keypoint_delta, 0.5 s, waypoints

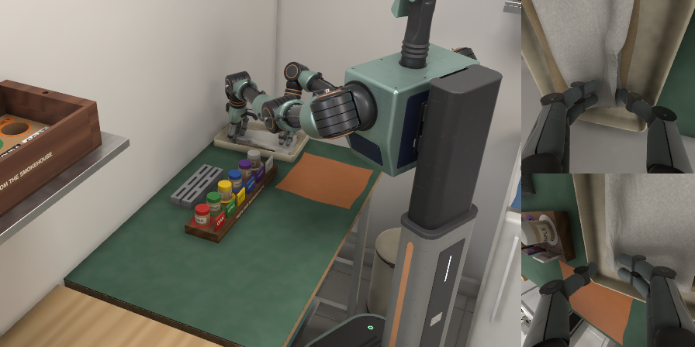R 99 1057 1869, -18 86 -48, 31 51 80, 28, tips 0 -23 146, 12 22 147, -12 22 147. L -64 1077 1936, -3 97 25, -39 22 -89, 28, tips 0 23 146, 12 -22 147, -12 -22 147. Base. Camera 1106, 1 54 84, 100 -2 0

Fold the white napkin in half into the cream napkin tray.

R500500500499498496501502503t500500500i500500500m500500500 L499500499507495516494503485t500491500i500510500m500509500 B500500500
